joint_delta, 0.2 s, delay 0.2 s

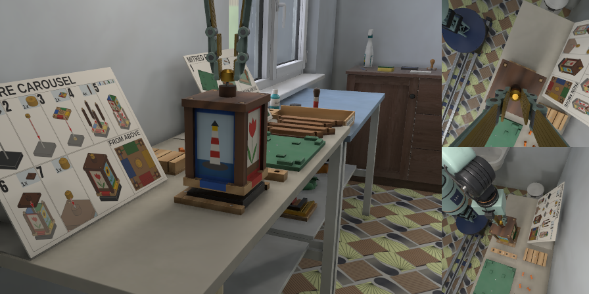R joints 17 31 106 0 44 -122, 725 -215 280, 0 0 -100, 97 26 0, 27. Torso joints 144. Camera 329 661 384, 41 -87 -27, -91 -43 0

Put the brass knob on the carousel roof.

R500503502500494500489
